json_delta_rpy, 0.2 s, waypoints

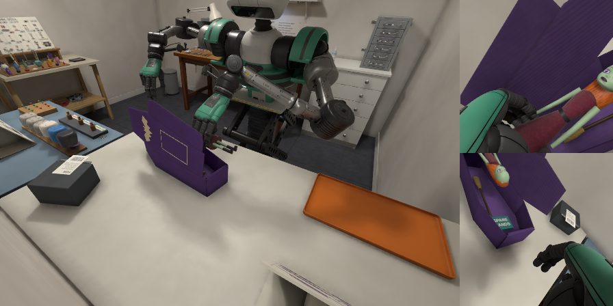R 393 -299 941, 0 0 -100, 90 44 0, 80, tips 16 0 125, 24 94 125, 7 95 125, -10 40 66, -22 39 59. L 507 82 924, -1 0 -100, -100 8 1, 39, tips 15 -27 124, 21 -79 125, 4 -83 125, -12 -85 122, -27 -84 109. Base. Camera 917 463 1272, -66 -47 -59, -59 80 3

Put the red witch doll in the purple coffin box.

{"right": {"position": {"x": -0.2, "y": 0.0, "z": 0.0}, "rotation": {"roll": 0.1, "pitch": 0.0, "yaw": 0.0}, "thumb": {"thumb_x": -0.1, "thumb_y": 0.0, "thumb_z": 0.0}, "index": {"index_x": -0.1, "index_y": -0.2, "index_z": 0.0}, "middle": {"middle_x": 0.0, "middle_y": -0.2, "middle_z": 0.0}, "ring": {"ring_x": 0.0, "ring_y": 0.1, "ring_z": 0.5}, "little": {"little_x": 0.2, "little_y": 0.0, "little_z": 0.1}}, "left": {"position": {"x": 13.3, "y": -52.1, "z": -0.4}, "rotation": {"roll": -0.1, "pitch": -0.4, "yaw": -0.8}, "grip": 0.25, "thumb": {"thumb_x": -1.9, "thumb_y": -22.5, "thumb_z": -7.2}, "index": {"index_x": 0.2, "index_y": 10.4, "index_z": -1.1}, "middle": {"middle_x": 0.1, "middle_y": 3.6, "middle_z": -0.4}, "ring": {"ring_x": 0.7, "ring_y": 6.6, "ring_z": -0.2}, "little": {"little_x": 0.1, "little_y": 2.3, "little_z": 0.3}}}
